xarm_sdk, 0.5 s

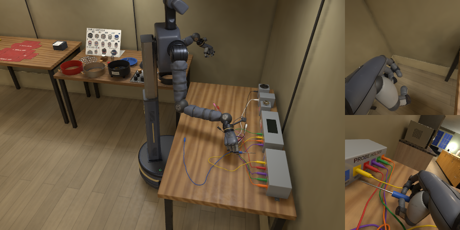R 344 -701 899, 23 -41 -88, -28 -89 35, 2, tips 18 34 106, 19 56 108, 7 45 63, -10 43 56, -22 41 51. L 442 351 1024, 14 -31 -94, -91 -42 0, 12, tips 17 -27 107, 17 -66 108, 6 -44 74, -10 -40 66, -21 -39 60. Base. Camera -182 -1757 2032, 11 79 -60, 99 -14 -1
right.set_servo_cartesian([344.4, -701.2, 899.1, 158.5, -18.8, -10.2])
right.set_gripper_position(17)
right.move_thumb(17.9, 33.6, 106.2)
right.move_index(19.2, 56.4, 107.9)
right.move_middle(6.7, 44.6, 62.9)
right.move_ring(-10.1, 42.9, 56.0)
right.move_little(-22.0, 41.4, 50.8)
left.set_servo_cartesian([441.8, 350.7, 1023.9, 179.7, -20.0, -64.8])
left.set_gripper_position(110)
left.move_thumb(17.0, -27.4, 106.6)
left.move_index(17.3, -66.2, 107.6)
left.move_middle(6.1, -43.6, 73.8)
left.move_ring(-9.6, -40.2, 65.8)
left.move_little(-21.1, -38.7, 59.7)
base.move(0.0, 0.0, 0.0)

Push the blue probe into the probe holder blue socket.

right.set_servo_cartesian([350.1, -700.4, 890.4, 156.8, -18.3, -12.8])
right.set_gripper_position(0)
right.move_thumb(16.9, 35.1, 104.7)
right.move_index(19.2, 51.4, 104.9)
right.move_middle(6.7, 44.6, 63.9)
right.move_ring(-10.6, 43.3, 56.3)
right.move_little(-21.5, 41.4, 51.3)
left.set_servo_cartesian([441.4, 350.0, 1024.1, 179.7, -20.0, -64.8])
left.set_gripper_position(109)
left.move_index(17.3, -65.8, 107.6)
left.move_middle(6.5, -43.9, 74.0)
left.move_ring(-9.7, -40.2, 65.8)
left.move_little(-20.9, -38.7, 59.7)
